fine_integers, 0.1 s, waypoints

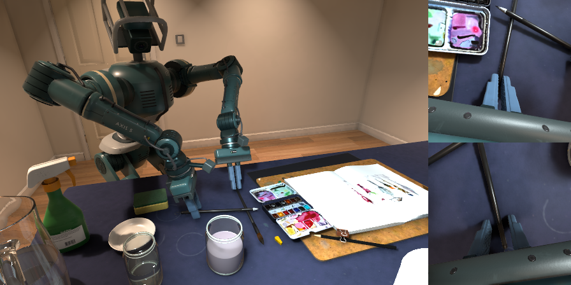R 517 -281 765, 21 15 -97, 53 -85 -2, 30. L 553 -120 766, 34 -36 -87, -71 -70 1, 7. Camera 884 -707 1207, -53 75 -40, 83 56 -4
51679,-28145,76529,-29128,-8366,-3776,2980,55329,-11984,76550,26351,-10945,6947,706

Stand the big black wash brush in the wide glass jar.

51688,-28124,76647,-29152,-8321,-3792,192,55311,-11965,76537,26409,-10996,6958,0
